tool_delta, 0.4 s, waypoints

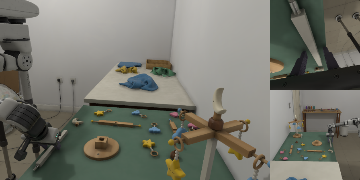R -302 437 612, 3 82 57, -100 -1 7, 42. Base. Camera 456, 1 30 95, 100 -5 0

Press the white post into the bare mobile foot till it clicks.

R500500500500500500460
